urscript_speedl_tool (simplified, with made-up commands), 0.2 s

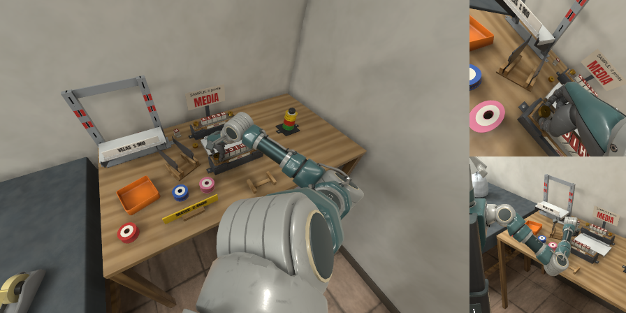R -71 570 540, 0 100 -1, -69 0 72, 12, tips 15 28 124, 16 67 125, 7 43 66, -9 40 59, -21 39 53. Base. Head -72 47. Camera 1445, 0 73 68, 100 0 0

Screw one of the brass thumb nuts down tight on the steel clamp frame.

speedl(in_tool([0.000, 0.001, -0.001, 0.03, 0.01, -1.79]), a=5)
rq_move(227)
set_thumb([0.000, 0.000, 0.000])
set_index([-0.004, 0.004, 0.002])
set_middle([-0.003, 0.000, 0.020])
set_ring([-0.001, 0.001, 0.024])
set_little([0.000, 0.000, 0.017])
set_base([0.000, 0.000, 0.00])
set_head([0.00, 0.00])
